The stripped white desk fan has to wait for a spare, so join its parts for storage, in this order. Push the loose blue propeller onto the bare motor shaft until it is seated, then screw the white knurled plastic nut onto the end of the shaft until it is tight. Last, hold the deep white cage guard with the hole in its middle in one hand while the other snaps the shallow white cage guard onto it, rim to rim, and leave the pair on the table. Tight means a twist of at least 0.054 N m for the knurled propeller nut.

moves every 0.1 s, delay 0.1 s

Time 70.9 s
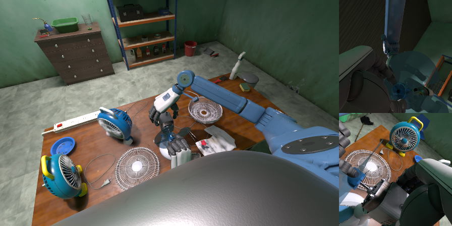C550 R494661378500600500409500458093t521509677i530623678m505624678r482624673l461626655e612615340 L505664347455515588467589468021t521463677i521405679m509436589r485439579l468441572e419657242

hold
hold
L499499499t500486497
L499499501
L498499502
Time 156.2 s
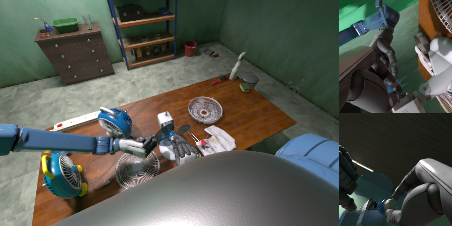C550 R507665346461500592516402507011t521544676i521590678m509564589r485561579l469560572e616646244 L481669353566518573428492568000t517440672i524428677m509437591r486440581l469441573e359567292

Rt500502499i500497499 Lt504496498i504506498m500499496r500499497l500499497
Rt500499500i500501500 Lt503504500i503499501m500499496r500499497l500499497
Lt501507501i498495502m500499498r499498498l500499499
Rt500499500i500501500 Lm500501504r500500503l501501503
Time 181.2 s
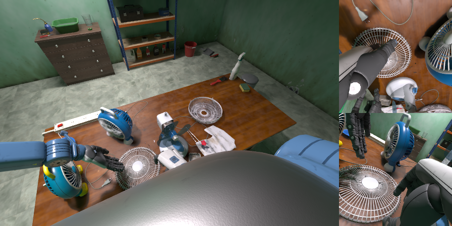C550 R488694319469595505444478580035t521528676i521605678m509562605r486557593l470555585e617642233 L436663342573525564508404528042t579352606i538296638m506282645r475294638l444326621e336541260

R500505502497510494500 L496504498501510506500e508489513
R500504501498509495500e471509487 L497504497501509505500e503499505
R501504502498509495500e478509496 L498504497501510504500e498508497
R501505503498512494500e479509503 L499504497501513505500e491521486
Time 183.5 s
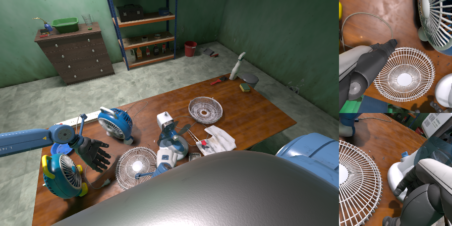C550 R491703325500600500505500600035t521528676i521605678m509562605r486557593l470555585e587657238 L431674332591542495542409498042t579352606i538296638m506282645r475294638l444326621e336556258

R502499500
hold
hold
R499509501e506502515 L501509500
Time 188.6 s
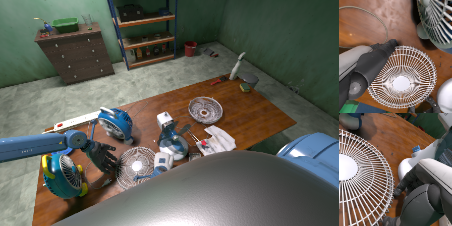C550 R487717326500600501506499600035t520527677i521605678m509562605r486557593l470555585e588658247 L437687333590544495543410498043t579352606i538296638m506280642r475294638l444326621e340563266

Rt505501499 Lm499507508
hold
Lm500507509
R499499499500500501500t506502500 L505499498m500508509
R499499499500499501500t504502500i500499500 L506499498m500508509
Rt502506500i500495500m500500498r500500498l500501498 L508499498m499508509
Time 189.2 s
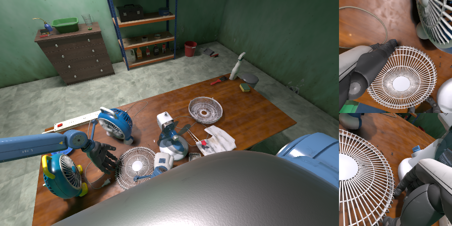C550 R487717326500600501505499600035t520527676i521605678m509562605r486557593l470555585e588658247 L437687333590544495544410497043t579352606i538296638m506280642r475294638l444326621e340563266

R499499500500498500500t502510499i501490499m500499495r500500496l501500496 L510499498m499509510
R498499500t503511499i502489499r500500496l501501496 L510499498
Rt503508499i502492499m500500495r500500496l501501496 Lm499511512
Rt503505499i502495499m500500495r500500496l501501496
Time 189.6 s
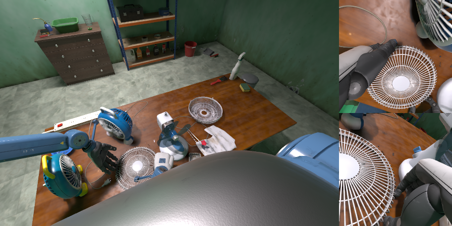C550 R487717326500600501503499600032t519529676i520604678m509561601r486557590l470556581e589658248 L438687333589545495545411497043t579352606i538296638m506279641r475294638l444326621e341563267

R498499499500499501500t503504500i501496500r500501496 Lm500512514
Rt503503500i501497500m500501497r500501497l500501497 Lm501513514
Rt503502500i501498500m500501499r500502499l500501499 Lm501514515
R499498499t503501500m500501502r500501501l500500501 Lm502513514
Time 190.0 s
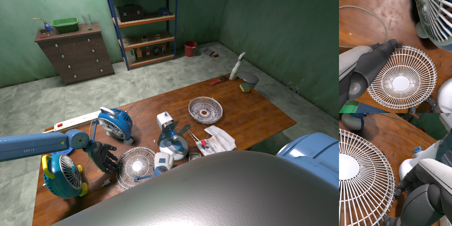C550 R487717326500600501503499600033t518529676i520605678m509561596r486558585l470557577e590658248 L438687333589545495545411497043t579352606i538296638m505279641r475294638l444326621e341562268

R498497499i501498500m500500504r500500503l501499503 L507496499m502514515
R497494499m500500504r500499503l501499503 L508494498m502514515
R495492498m500500503r500499503l500499503 L507491497m501515515
R493490497i502498500m500500503 L505490496
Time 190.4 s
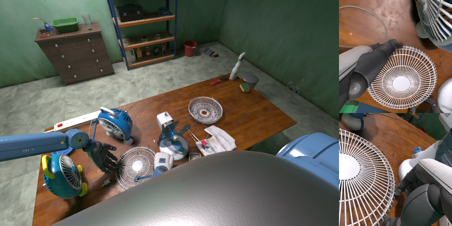C550 R487716326500600501503499600034t518528676i520606678m509562599r486558588l470556579e589658247 L438686333589545495545411498043t579352606i538296638m506280642r475294638l444326621e341562267

R490489496r499500502l500500502 L501489496m500516516
R486488495e488504505 L498489494m500516516
R482488493t504500501m500500502r500500502e489505515 L494489493
R481488493l501500501e490505522 L492490492m501516517
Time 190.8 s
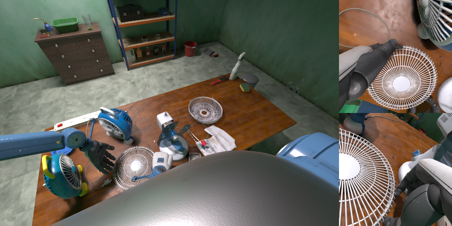C550 R484712325500600501503499600034t518529676i520606678m509562601r486557590l469556582e587659247 L436683332589546495546411497043t579352606i538296638m506281643r475294638l444326621e339559265

R483490494e489504517 L494491493m501517517
R486492495t504501500e489503508 L498493494
L503495496
R495497498 Lm501517517
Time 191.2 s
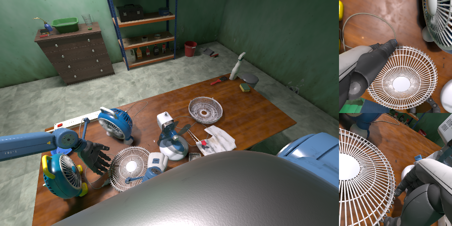C550 R479709323500600501503499600034t518528677i520606678m509561603r486557592l470556583e584660252 L430680330589546495546411497042t579352606i538296638m506281644r475294638l444326621e336557259

hold
Lm501518517
hold
R497494499e496498502 L508496498e499508496
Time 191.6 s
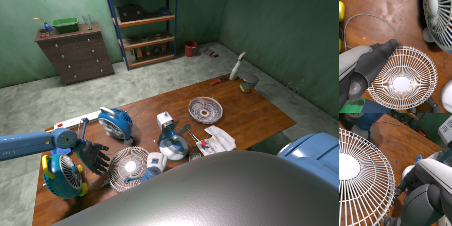C550 R478709323500600501503499600034t518528677i520606678m509561603r486557592l470556583e584660252 L430679329588547495546411497042t579352606i538296638m506282644r475294638l444326621e336556259

R496489499e496492502 L509490498e499502496
R496482499e496485503 L509483498m500517517e499496496
R497477499e496481503 L510478498e499492495
R497472499e496480502 L510473498e498489494
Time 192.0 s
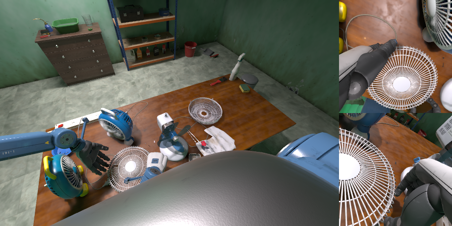C550 R478709323500600501503499600034t518528677i520606678m509561603r486557592l470556583e584660252 L430679329588547495546411497042t579352606i538296638m506282644r475294638l444326621e336556259

R497471499e496480502 L509472498m501519518e498488493
R497474499e496480502 L508474499e498489494
R497478499e496480503 L509478498m501519519e499492495
R497478499e496480503 L509479498e499493495
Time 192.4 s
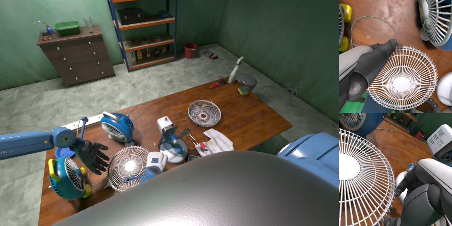C550 R478707323500600501503499600034t517528677i520606678m509561603r486557592l470556583e583660252 L430677329588547495547412497042t579352606i538296638m506282644r475294638l444326621e336555259

R497478499e497480503 L509479498e499493495
R497477499e496480502 L509478499e499492495
R497478499e496480502 L509478498e499492495
R497477499e496480502 L509477498e499491495
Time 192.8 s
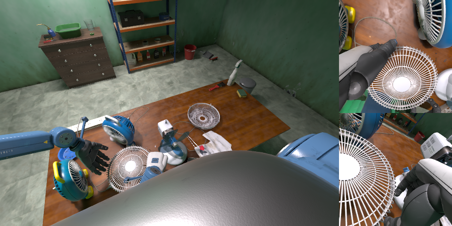C550 R478707323500600500503500600034t517528677i520606678m509561603r486557592l470556583e584660252 L430678329588547495547412497042t579352606i538296638m506282645r475294638l444326621e336555259

R497478499e497480503 L509479498e499492495
R497478499e496480503 L510479499e499492496
R497478499e496480503 L510479498m502519517e499493496
R497477499e496480503 L509477498e499491495
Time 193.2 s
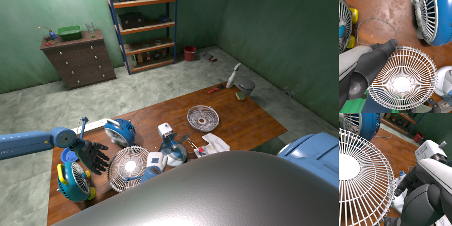C550 R478707323500600501503499600034t517528677i520606678m509561603r486557592l470556583e584659252 L430678329588547495547412497042t579352606i538296638m506282645r475294638l444326621e336554259

R496477499e496480503 L509477498e499492495
R496477499e496480503 L510478498m501518517e499492495
R496478499e496480502 L510479498e499493495
R497480499e497480502 L510481498e500494496
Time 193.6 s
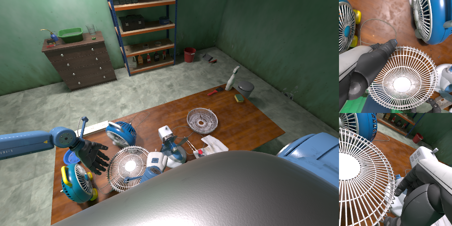C550 R478707323500600501503499600034t517528677i520606678m509561603r486557592l470556583e584660252 L430678329588547495547412497042t579352606i538296638m507283645r475294638l444326621e336555259

R497485499e498481503 L510485498e500497497
R497491498e498488503 L510492498m500518518
hold
hold
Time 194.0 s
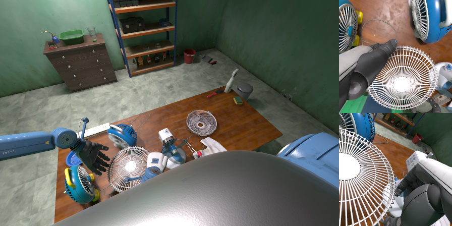C550 R478709323500600501503499600034t518528677i520606678m509561603r486557592l470556583e584660252 L430679330588547495547412497042t579352606i538296638m507282644r475294638l444326621e336556259

hold
hold
R496489501 L508490499
R495480503500498501500e493503510 L506481500500499493500
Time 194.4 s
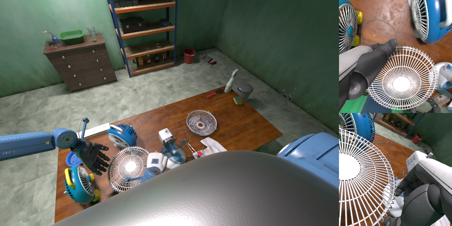C550 R478709323500600501503499600034t518528677i520606678m509561603r486557592l470556583e584660252 L430679329588547495547412497042t579352606i538296638m506282644r475294638l444326621e336556259

R493470505e495503527 L504471502m501519518
R492466506500497501500e494503534 L503466502500498493500
R491463507e488503528 L503463504
R491463507499497500500 L502463503500499493500
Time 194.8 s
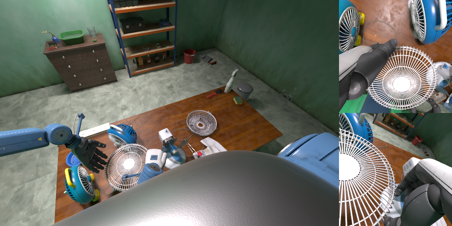C550 R477699325500600501502499600034t517528677i520606678m509561603r486557592l470556583e583661259 L428670331589546497546411498042t579352606i538296638m506282645r475294638l444326621e334551255

R491462507 L502463503500499492500
R491462506500497501500 L502463502500498492500
R491462506500497501500e480503518 L503462503m501518516e495496485
R493462507500497501500 L504463503499499492500e496495488
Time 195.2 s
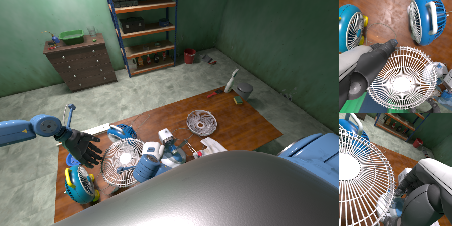C550 R475685328500600501500499600034t517528677i520606678m509561603r486557592l470556583e577662264 L425655333589546499546411499042t579352606i538296638m506283646r475294638l444326621e332545249

R496463511500497500500 L507463507500498491500e497498490
R500466515500496500500 L510466511500498491500e499500496
R506471521500496501500 L517472515500498492500
R513477526500496501500 L523477520500498492500
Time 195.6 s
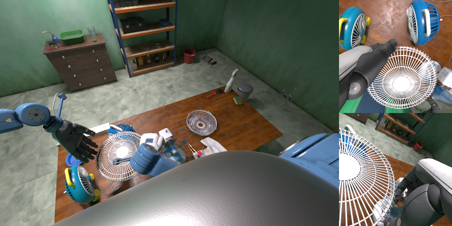C550 R474671332500600501497499600034t517528677i520606678m509561603r486557592l470556583e572663272 L424641336590544502544410501042t579352606i538296638m506283645r475294638l444326621e331538247

R519486528500496501500e507496514 L529486522500497491500m500518517
R522492529500496501500e511496509 L531491523501497491500
R522495528500496501500e515495510 L532496522501497491500
R522496527500496501500 L532496522501497492500
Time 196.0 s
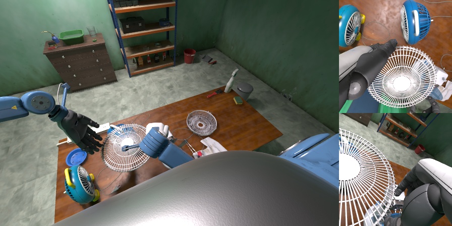C550 R481666343500600500493500600034t517528677i520606678m509562603r486557592l470556583e575662277 L430635345590542505542409503042t579352606i538296638m506283645r475294638l444326621e334536254

R522497528501496501500 L532497523501496492500
R523498528501496501500 L532497523501497492500
R523497528501496501500 L532497523501497492500
R523497528501496500500 L532496523501496492500m502518517
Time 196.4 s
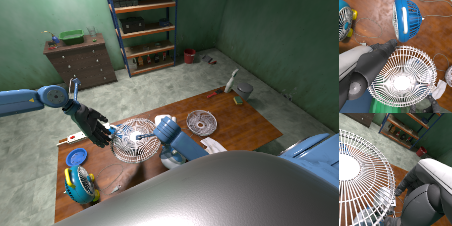C550 R491665355500600500488500599034t517528677i520606678m509562603r486557592l470556583e583659282 L440635354591541508540409504042t579352606i538296638m506283645r475294638l444326621e339536264

R522497528 L532497523502496492500m502517517e512514522
R522497528501497501500 L532497523502496492500e512514521
R522497527501496501500 L532497523502496492500m501517517e513515521
R521497526501496501500e521490516 L531496522501496492500
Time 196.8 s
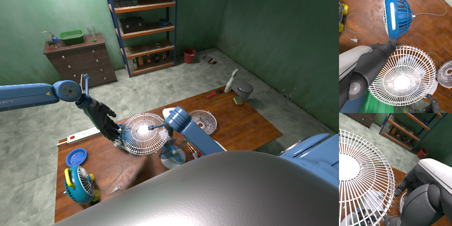C550 R501665367500600500485500599034t517528677i520606678m509562603r486557592l470556583e592656287 L449634364592538512538408505042t579352606i538296638m506282645r475294638l444326621e345537274

R518497523501497501500 L528496519
R513496518501497501500 L523495515502498493500
R505499508 L516499507502498493500
R499498501
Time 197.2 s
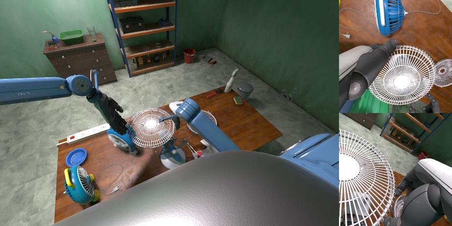C550 R509665377500600500481500598034t517528677i520606678m509562603r486557592l470556583e599652291 L457633372592537514537407507042t579352606i538296638m506282645r475294638l444326621e350536282

hold
hold
R502498502 L513498503
R511499510500498501500 L521498509502498493500m501517516
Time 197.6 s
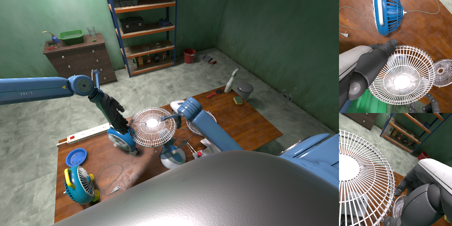C550 R510664379500600501481499598034t517528677i520606678m509562603r486557592l470556583e601652291 L458633373592537516536407506042t579352606i538296638m506282645r475294638l444326621e351536283

R519499517500497501500 L530498515
R524499521500496501500 L535497517502497493500
R526498522500496501500 L537497518502497492500m500516515
R527498522500496501500 L537496518502496492500
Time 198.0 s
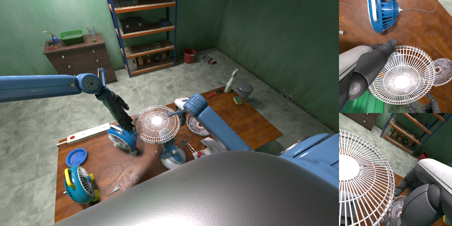C550 R518665385500600501478499598034t517528677i520606678m509562603r486557592l470556583e607649293 L465633378592536518535407507042t579352606i538296638m506283645r475294638l444326621e356537289

R525497521500496501500 L536496517502496492500
R524498521 L535495517502496492500
R524498521501497501500 L534496517502497492500m501516515e519517518
R524498522501496500500 L535496518503497492500e520516518
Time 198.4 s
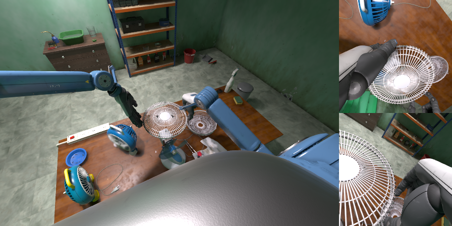C550 R529665395500600500474500597034t517528677i520606678m509562603r486557592l470556583e614643295 L476633386592534522533406508042t579352606i538296638m506283645r475294638l444326621e363538296

R525497522501496500500 L536496518503497492500e520518517
R525497522501497501500e515485510 L536496518503496492500m501515515e519520516
R525498521500497501500e514485509 L535496518503496492500
R525496522501496501500 L535494518503496492500
